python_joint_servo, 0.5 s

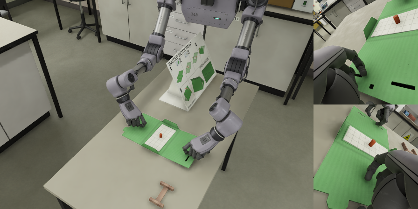R joints 35 0 66 36 -83 -64, 612 -161 -1, 2 5 -100, 41 91 5, 29, tips 15 16 108, 24 77 110, 5 43 75, -11 40 66, -27 37 60. L joints 46 -1 48 33 -70 -57, 679 165 9, 4 -5 -100, -61 79 -7, 29, tips 16 -16 108, 24 -77 110, 5 -43 74, -11 -40 66, -27 -37 60. Torso joints 478. Base. Camera 1385 276 921, -69 -29 -67, -40 92 1
right.servo_j([0.612, -0.004, 1.148, 0.626, -1.453, -1.123])
right.gripper.move(0.029)
right.move_thumb(0.015, 0.016, 0.108)
right.move_index(0.024, 0.077, 0.110)
right.move_middle(0.005, 0.043, 0.075)
right.move_ring(-0.011, 0.040, 0.066)
right.move_little(-0.027, 0.037, 0.060)
left.servo_j([0.794, -0.015, 0.843, 0.572, -1.214, -0.994])
left.gripper.move(0.029)
left.move_thumb(0.016, -0.016, 0.108)
left.move_index(0.024, -0.077, 0.110)
left.move_middle(0.005, -0.043, 0.074)
left.move_ring(-0.011, -0.040, 0.066)
left.move_little(-0.027, -0.037, 0.060)
torso.move(0.478)
base.move(0.000, 0.000, 0.000)

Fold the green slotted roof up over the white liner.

right.servo_j([0.611, -0.014, 1.142, 0.622, -1.446, -1.124])
right.gripper.move(0.030)
right.move_thumb(0.015, 0.015, 0.109)
right.move_index(0.024, 0.076, 0.109)
right.move_ring(-0.011, 0.040, 0.067)
left.servo_j([0.786, -0.025, 0.854, 0.560, -1.211, -0.982])
left.move_index(0.023, -0.077, 0.110)
left.move_ring(-0.011, -0.040, 0.067)
left.move_little(-0.027, -0.038, 0.060)
